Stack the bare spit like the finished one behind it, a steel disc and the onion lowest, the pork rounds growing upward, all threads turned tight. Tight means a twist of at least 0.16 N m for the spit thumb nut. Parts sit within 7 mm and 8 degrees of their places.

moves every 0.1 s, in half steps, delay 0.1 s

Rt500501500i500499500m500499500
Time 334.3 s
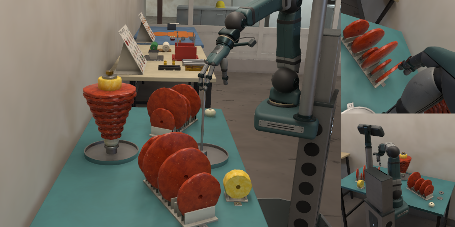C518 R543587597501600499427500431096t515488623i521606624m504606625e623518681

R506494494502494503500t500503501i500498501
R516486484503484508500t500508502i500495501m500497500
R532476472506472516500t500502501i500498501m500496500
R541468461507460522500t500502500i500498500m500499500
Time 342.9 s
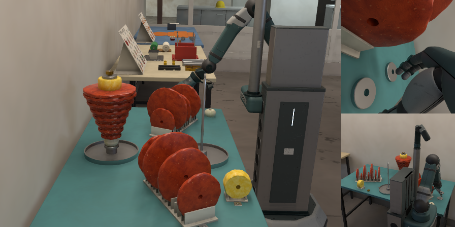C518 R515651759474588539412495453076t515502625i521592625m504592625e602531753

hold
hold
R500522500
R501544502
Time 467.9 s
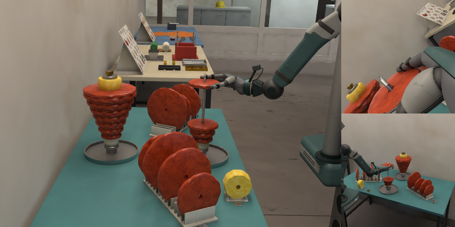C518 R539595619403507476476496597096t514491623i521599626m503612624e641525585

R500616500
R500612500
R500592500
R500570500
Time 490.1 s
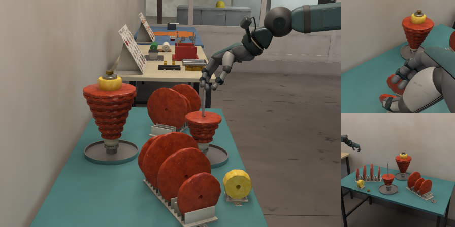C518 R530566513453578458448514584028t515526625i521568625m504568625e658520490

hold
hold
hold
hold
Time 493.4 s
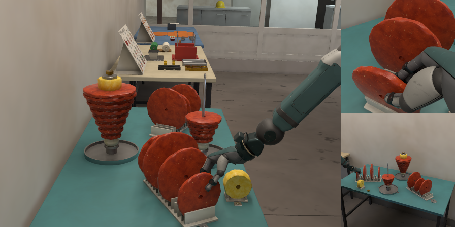C518 R530639511454578458447514584008t516535624i523557625m505558625e632533496

Rm500491496
hold
Rt504530486i500479491
R501496497
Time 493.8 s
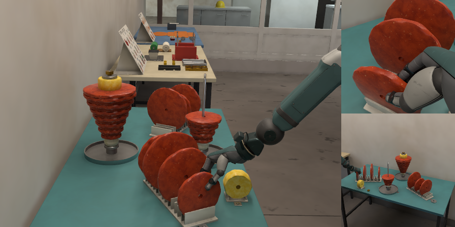C518 R530639511453578458447514584008t514536624i518558625m504558624e632532496

R501474497500500500500
R501442497
R502400499
R500374500
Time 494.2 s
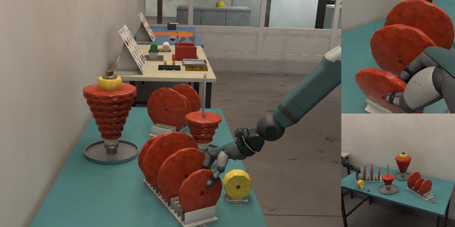C518 R530634511453578458447514584008t514535624i516558625m504558624e635530495

R501364504497504499500
R503366515493510497500i503478490
R504376536484522494500
R508392555476534492500
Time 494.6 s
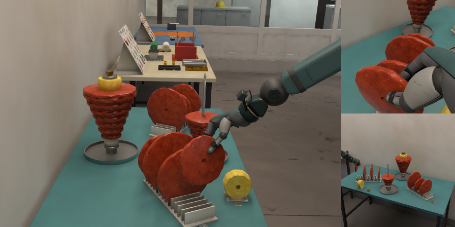C518 R531608512453577458450516585007t515536624i518558626m504558624e648524492

R509418571471542488500t503529487i496481491
R510442577469546489500
R513458580470548491500t505529487m500488495
R513462580471550493500
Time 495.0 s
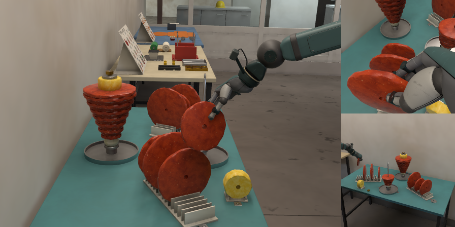C518 R532590525446572457476536590007t514536624i524557625m505560625e652523494

R514462582471550496500
R512466583473552499500
R515468584475552502500t507529486i496481491m500488494
R515470584477552506500
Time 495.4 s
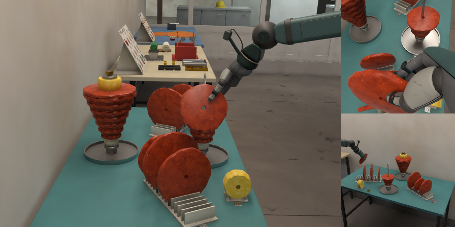C518 R534582542434566464509554584007t514536624i524557625m505560625e649524498

R515472584478552510500
R515476584480554513500
R515476584482554517500
R515480584484552520500
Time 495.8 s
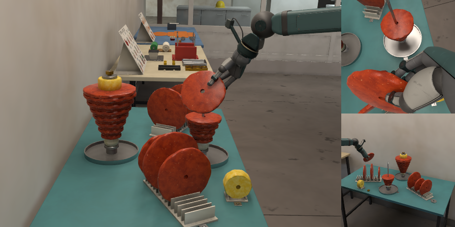C518 R536576560420558482534567566007t515535624i527555625m505559625e647526503

R514484582485552524500t507530486i492481491
R514488582487550528500
R513488580489548531500
R513492580492546534500
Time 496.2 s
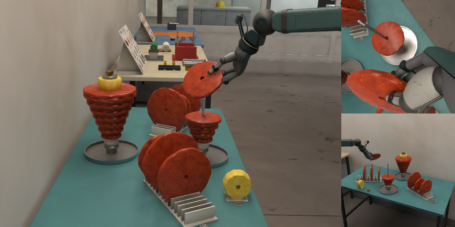C518 R538572577410543508542580543007t516535624i527556625m505559625e647527506

R512498579492544539500
R512500576493542540500t508531486i493480490
R512502576494540542500
R511502574496538544500
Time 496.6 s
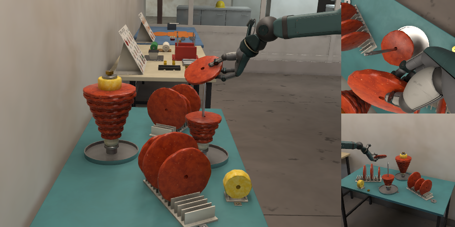C518 R541571596409518538529593525007t516535624i522557625m504558624e647528510

R509506575495536547500i501479491m500493497
R508510569497532545500t504530486m500496499
R507524550498522533500t501529486
R504534528499512520500i504476490
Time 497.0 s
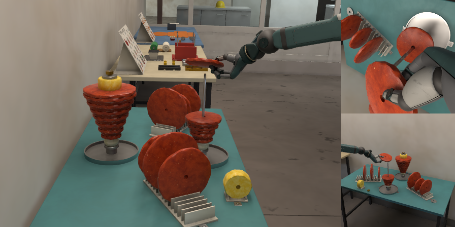C518 R542572612419492558503598518005t522537624i516560626m504554623e645531515

R503526512t499527487i504476489m501497498
hold
Rt498527487i500474488m501495497
hold
